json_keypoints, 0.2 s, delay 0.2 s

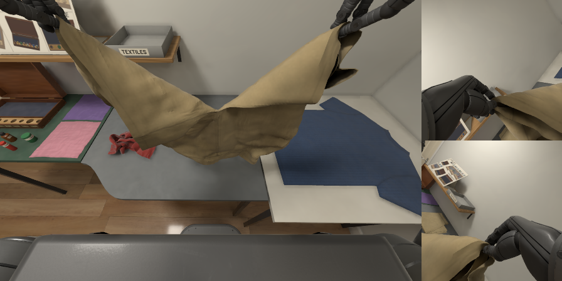R 384 -198 566, 40 17 -90, 83 35 43, 0, tips 14 33 104, 18 45 106, 8 45 106, -10 38 102, -23 72 92. L 386 233 567, 41 -13 -90, -86 27 -43, 0, tips 13 -44 102, 17 -52 107, 4 -34 101, -10 -38 103, -24 -40 92. Base. Head 0 54. Camera 125 0 635, 58 0 -81, 0 -100 0
{"right": {"points": [335.9, -217.9, 674.5, 375.7, -201.3, 562.1, 392.4, -194.3, 570.8], "thumb": [13.5, 33.0, 104.2], "index": [18.2, 45.5, 106.4], "middle": [7.6, 45.2, 106.2], "ring": [-10.4, 37.7, 101.7], "little": [-23.0, 72.0, 92.2]}, "left": {"points": [336.1, 249.0, 674.7, 377.0, 235.9, 562.2, 394.2, 230.6, 570.9], "thumb": [12.9, -43.8, 101.6], "index": [16.8, -52.0, 107.0], "middle": [4.0, -33.8, 100.5], "ring": [-10.5, -38.2, 102.6], "little": [-23.6, -40.1, 91.7]}, "base": [0.0, 0.0, 0.000], "head": [0.001, 0.948]}

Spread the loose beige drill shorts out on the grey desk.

{"right": {"points": [342.4, -217.9, 667.0, 382.2, -201.2, 554.6, 398.8, -194.3, 563.3], "thumb": [17.5, 65.3, 84.6], "index": [15.8, 23.9, 96.0], "middle": [4.1, 33.6, 100.4], "ring": [-10.4, 37.6, 101.6], "little": [-22.8, 71.2, 92.4]}, "left": {"points": [342.5, 249.0, 667.1, 383.5, 236.0, 554.6, 400.7, 230.6, 563.3], "thumb": [18.0, -68.4, 84.5], "index": [16.6, -26.8, 95.9], "middle": [4.4, -32.1, 100.3], "little": [-23.3, -40.9, 91.6]}, "base": [0.0, 0.1, 0.000]}
